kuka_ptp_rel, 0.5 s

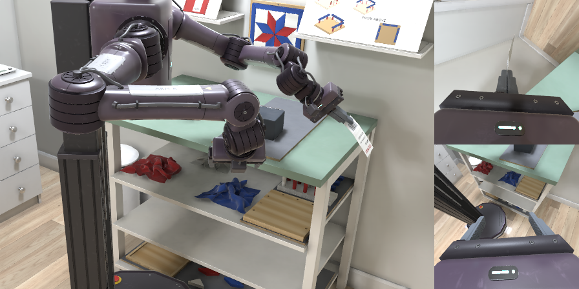R joints 96 108 -101 125 -70 41 23, 297 -288 187, 1 74 -67, 100 -1 0, 95. L joints 63 12 -68 88 -51 -77 10, 634 -40 196, 82 4 -57, -55 31 -77, 0. Torso joints 749. Base. Camera 187 -1353 730, 6 90 -42, 100 -4 4

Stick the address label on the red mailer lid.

L: PTP_REL {A1 2.29, A2 -4.67, A3 -2.75, A4 -6.67, A5 3.25, A6 1.57, A7 -1.17}
L: GRIP(0.0)
